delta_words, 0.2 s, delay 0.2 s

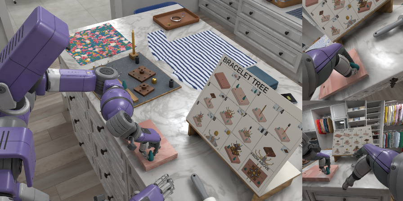R -6 863 612, 8 64 77, 88 -41 25, 96, tips 15 -12 123, 21 106 124, 4 106 125, -13 107 122. L -5 951 818, 1 100 -1, -87 0 -49, 7, tips 15 -31 124, 15 -61 126, 6 -45 63, -10 -43 56. Base. Camera 1904, 0 64 77, 100 0 0

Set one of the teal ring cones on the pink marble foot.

R right 0t500500500i500500500m500500500r500500500 L down 1 tipaway 0 open 12t500510500i500489499m500501503r500501503 B500500500
